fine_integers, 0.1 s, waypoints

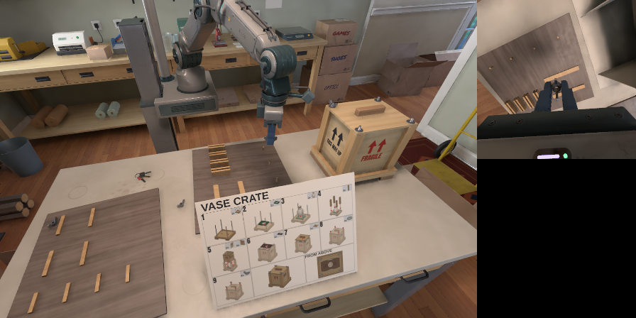R 264 -622 284, -1 0 -100, -34 -94 1, 16. Base. Camera 57 -1146 687, 15 74 -66, 98 -22 -3
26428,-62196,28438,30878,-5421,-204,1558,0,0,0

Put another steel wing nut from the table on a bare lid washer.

30029,-62039,30960,30718,-5989,-101,2,-4,0,9
